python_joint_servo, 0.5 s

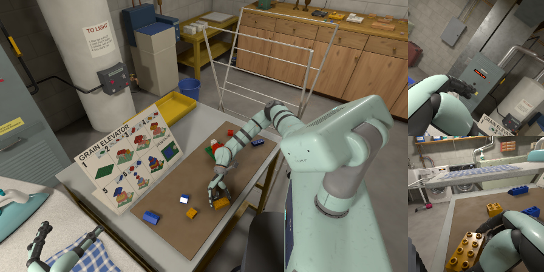R joints 29 79 -62 111 -44 40 129, 304 -201 26, -50 60 -63, 77 64 0, 48, tips 13 -2 104, 13 81 105, 5 36 62. L joints 52 85 -16 113 111 -37 97, 508 206 495, 17 -98 -13, -98 -18 3, 81, tips 13 10 103, 18 -89 104, 3 -89 105. Torso joints 263. Base. Camera 228 335 893, 19 -71 -68, -97 -24 -1
right.servo_j([0.502, 1.373, -1.086, 1.940, -0.769, 0.695, 2.250])
right.gripper.move(0.048)
right.move_thumb(0.013, -0.002, 0.104)
right.move_index(0.013, 0.081, 0.105)
right.move_middle(0.005, 0.036, 0.062)
left.servo_j([0.913, 1.487, -0.281, 1.964, 1.943, -0.637, 1.686])
left.gripper.move(0.081)
left.move_thumb(0.013, 0.010, 0.103)
left.move_index(0.018, -0.089, 0.104)
left.move_middle(0.003, -0.089, 0.105)
torso.move(0.263)
base.move(0.000, 0.000, 0.000)

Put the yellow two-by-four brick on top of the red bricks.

right.servo_j([0.502, 1.370, -1.089, 1.940, -0.771, 0.689, 2.252])
right.gripper.move(0.025)
right.move_thumb(0.013, 0.009, 0.104)
right.move_index(0.013, 0.073, 0.105)
